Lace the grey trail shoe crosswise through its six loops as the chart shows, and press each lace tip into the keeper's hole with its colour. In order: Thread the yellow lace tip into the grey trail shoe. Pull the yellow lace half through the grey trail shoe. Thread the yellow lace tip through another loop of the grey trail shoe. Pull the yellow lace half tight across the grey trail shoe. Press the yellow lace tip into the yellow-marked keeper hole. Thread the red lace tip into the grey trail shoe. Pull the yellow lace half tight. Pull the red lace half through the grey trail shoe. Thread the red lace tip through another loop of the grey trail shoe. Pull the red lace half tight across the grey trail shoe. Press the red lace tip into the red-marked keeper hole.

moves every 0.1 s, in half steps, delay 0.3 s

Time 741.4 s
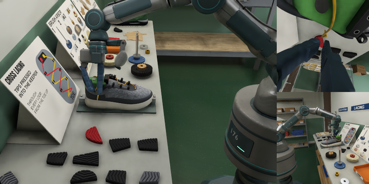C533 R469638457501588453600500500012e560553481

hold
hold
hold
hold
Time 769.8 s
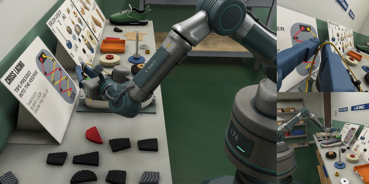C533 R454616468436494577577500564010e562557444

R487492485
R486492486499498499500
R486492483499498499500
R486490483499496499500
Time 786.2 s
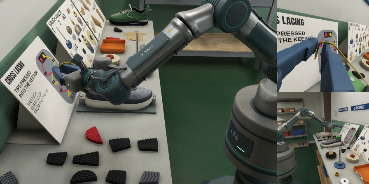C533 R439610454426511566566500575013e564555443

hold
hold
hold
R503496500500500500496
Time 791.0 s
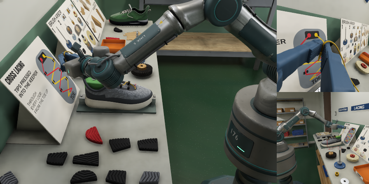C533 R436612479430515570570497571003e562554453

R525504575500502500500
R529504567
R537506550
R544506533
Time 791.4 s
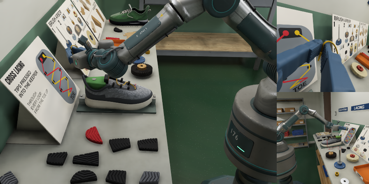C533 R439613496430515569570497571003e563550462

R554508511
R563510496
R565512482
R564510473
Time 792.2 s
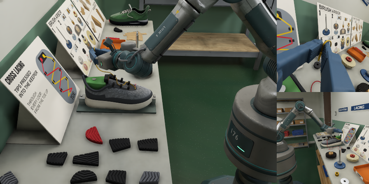C533 R460618502430515570570497571003e572541466

R529506451
R527506455
R521512466
R512518479
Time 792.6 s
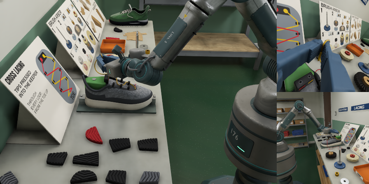C533 R468620492430515570570497571003e574539461

R506512491
hold
hold
hold
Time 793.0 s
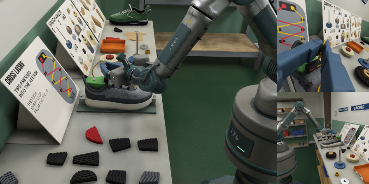C533 R472624485430515570570497571003e575539456

hold
hold
hold
R499500503
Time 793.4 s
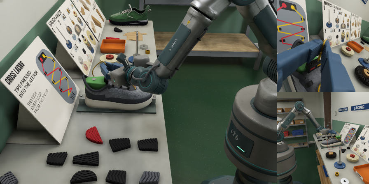C533 R472624485430515570570497571003e574540456

R496502505
hold
hold
hold
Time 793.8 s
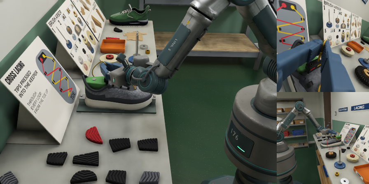C533 R471624486430515570570497571003e574540456

hold
hold
hold
R503496498
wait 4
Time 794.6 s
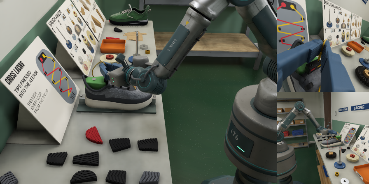C533 R471624486430515570570497571003e574540456

R501498502
R502500503
hold
R503502501
hold
R502502499
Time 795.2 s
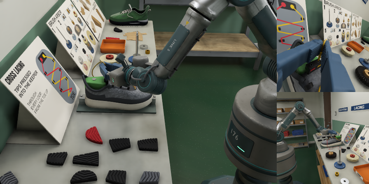C533 R471624486430515570570497571003e574540456

R503502501
R503502501
hold
hold
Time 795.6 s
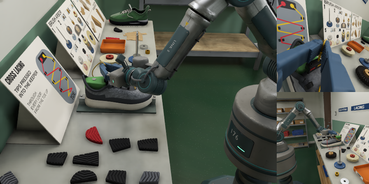C533 R471625486430515570570497571003e573541456

hold
R503502501
R503504501
R503506501
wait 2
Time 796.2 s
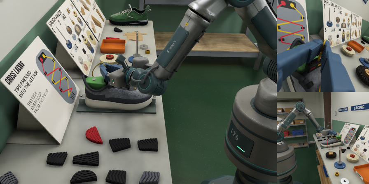C533 R471626486430515570570497571003e573541456

R502502499
hold
hold
R503502501
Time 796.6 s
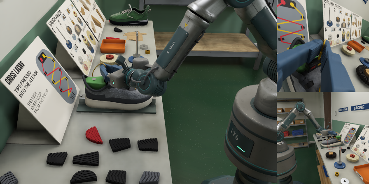C533 R471626486430515570571497571002e572541456

R503504501
R503506501
R503506501
R502504499
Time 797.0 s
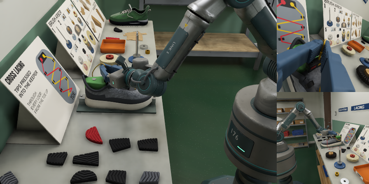C533 R471626486430515570571497571002e572542456

hold
R504502499
hold
hold
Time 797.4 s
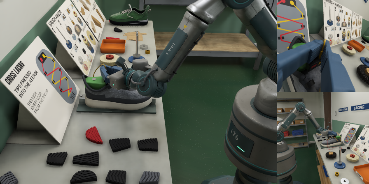C533 R471628486430515570571497571001e572542456

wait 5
R503498498500500500503
R503496498
R503494498
R503492498
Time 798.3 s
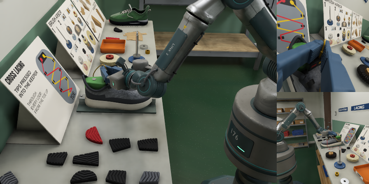C533 R471628486430515570571497571001e572542456

R503492498
R506492498
R508492497
R507492495
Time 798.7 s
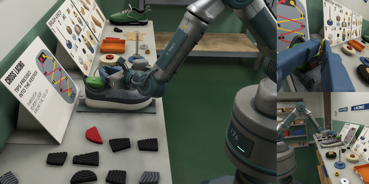C533 R471627486430515570571497571008e572542456

R507492495
R506492498
R504494499
hold
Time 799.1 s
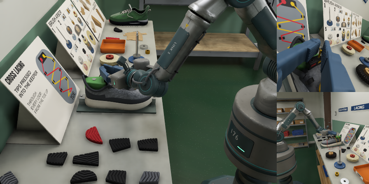C533 R472627486430515570570497571008e573541456

hold
hold
hold
hold
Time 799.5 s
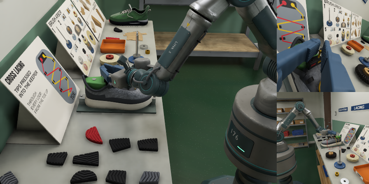C533 R472626485430515570570497571008e574541455

hold
hold
R502496499500500500492
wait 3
R503498501
hold
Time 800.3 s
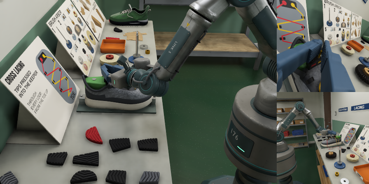C533 R472626485430515570571497571003e574541455

hold
hold
hold
hold
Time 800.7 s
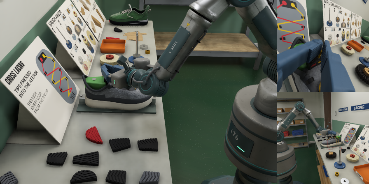C533 R472626485430515570570497571003e574541455

R503500500
R503502500
R503504500
hold
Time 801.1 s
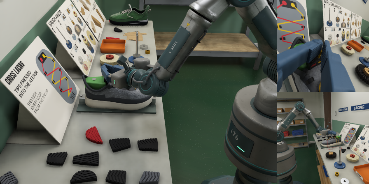C533 R472626485430515570570497571003e574541455

R503506500
R503506500
hold
hold
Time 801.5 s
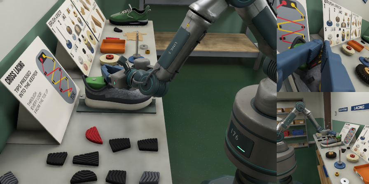C533 R472626485430515570571497571003e573541455

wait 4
R503502500
R503504500
hold
hold
R503500500
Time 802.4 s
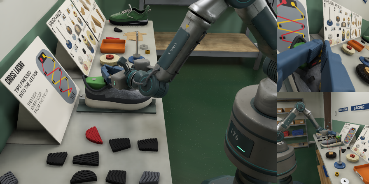C533 R472627485430515570571497571003e573541455

hold
R503498500
R503496500
R503494500
R503492500
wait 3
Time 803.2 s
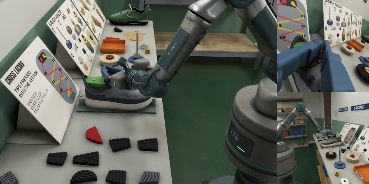C533 R472627485430515570570497571003e573541455

hold
hold
R503494500
R503492500
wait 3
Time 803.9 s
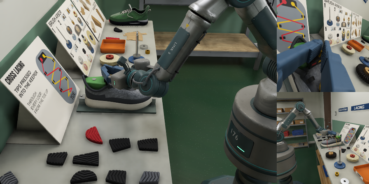C533 R472627485430515570570497571003e573541455

hold
R503498500
R503500500
R503504500
R503506500
R503508500
R503508500
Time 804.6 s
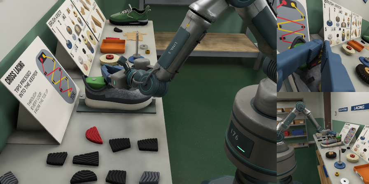C533 R472626485430515570571497571003e573541455

hold
hold
R503502500
R503500500
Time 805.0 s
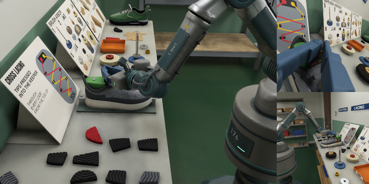C533 R472627485430515570571497571003e573541455

R503496500
hold
R503494500
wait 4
R503494500
hold
hold
R503492500
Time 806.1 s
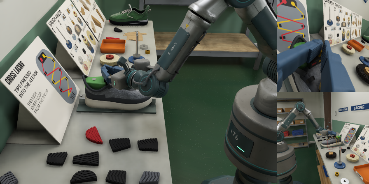C533 R472627485430515570570497571003e573541455

R503488500
R503486500
R503486500
R503488500
R503492500
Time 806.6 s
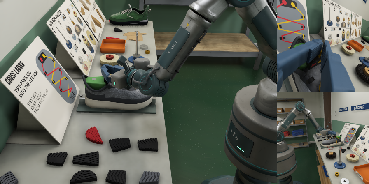C533 R472626485430515570570497571003e574541455

hold
R502496499
hold
hold
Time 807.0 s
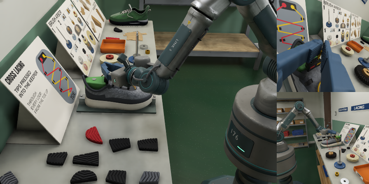C533 R472624485430515570571497571003e575540456

hold
hold
R502500499
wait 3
R503500501
R503502501
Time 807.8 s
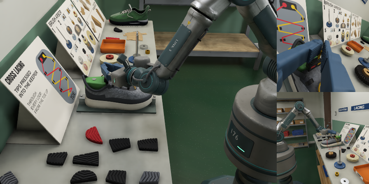C533 R472624485430515570571497571003e574540456

R503502500
R501502502
R503506501
R503508501
R503508500
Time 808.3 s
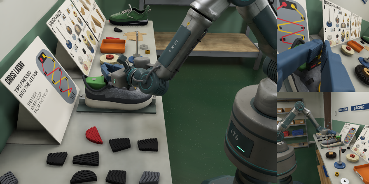C533 R472625485430515570570497571003e574540456

R501508502
R501510502
R503510500
hold
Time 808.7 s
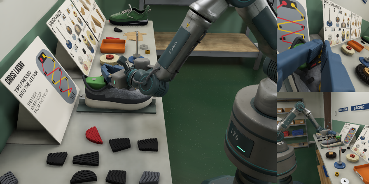C533 R472626485430515570570497571003e573541455

hold
R501504502
hold
hold
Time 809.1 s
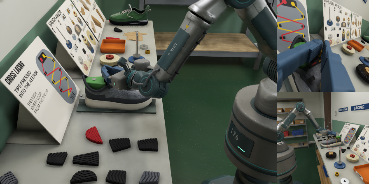C533 R472627485430515570571497571003e572542455

hold
R503502500
R503500500
R503498500
R503496500
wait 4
R503498500
hold
hold
R503498500500500500514
R503498500500500500503
hold
hold
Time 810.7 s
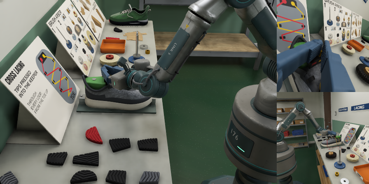C533 R472627485430515570570497571003e573541455

hold
hold
hold
hold
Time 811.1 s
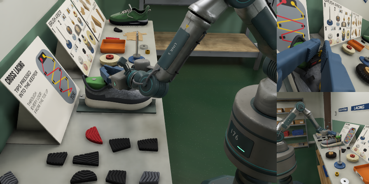C533 R472627485430515570570497571008e573541455

hold
R502484499
R506470498497500500500
R512466499488506496500
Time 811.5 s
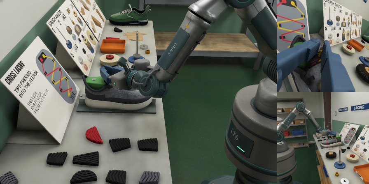C533 R472627485430515570570497571008e573541455

R518472501478510491500
R520480504472514488500
R522486506468516488500
R522488507467516488500
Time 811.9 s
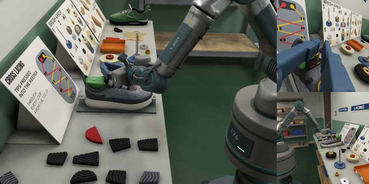C533 R473623485432519571572499570008e577538456

R523488505466516486500
R525490504466516487500
R524490505466516488500
R524488506466516487500
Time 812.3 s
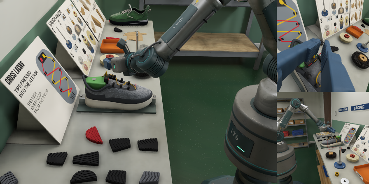C533 R477620486442540571579507561008e584531459

R526488506467516487500
R525492507467518486500
R525496508465518486500
R524498509465516485500
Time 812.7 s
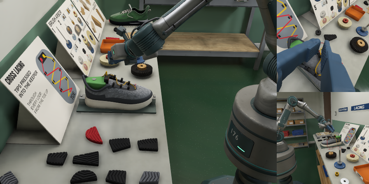C533 R482618487455562564587512548008e590527463

R526498511466516487500
R525504515466516487500
R525510516466516486500
R527514520466516485500
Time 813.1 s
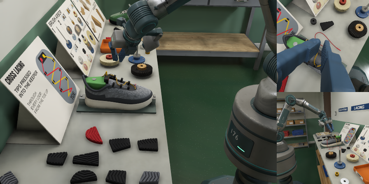C533 R487617489470581551593513534008e593526467

R527516521466518486500
R538522532454524481500
R546526538444528477500
R530516528461518485500
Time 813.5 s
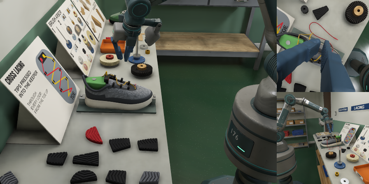C533 R492620492484594531598510519008e592526473

R512504508484506496500
hold
hold
hold
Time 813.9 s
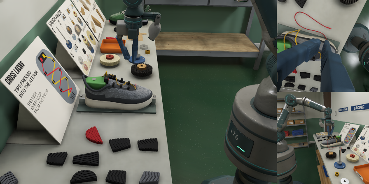C533 R499624498499600503600501501008e588528483

hold
R504498500
R504500500
hold
